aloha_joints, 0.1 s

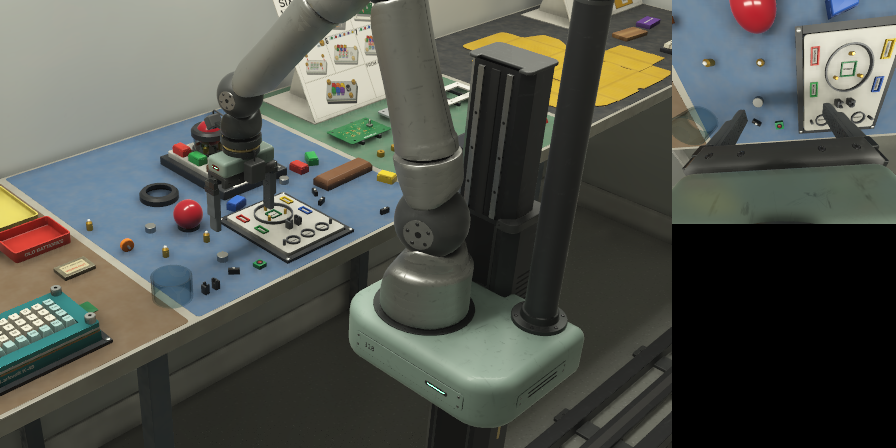R joints 73 9 -3 130 1 41 14, 130 -350 76, 0 0 -100, -100 0 0, 110. Torso joints 448. Base. Camera 1028 763 883, -62 -61 -50, -71 70 3
[1.268, 0.160, -0.056, 2.271, 0.015, 0.710, 0.237, 1.00, 0.448, 0.000, 0.000, 0.000]

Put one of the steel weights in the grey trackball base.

[1.261, 0.169, -0.054, 2.273, 0.015, 0.698, 0.246, 0.64, 0.448, 0.000, 0.000, 0.000]
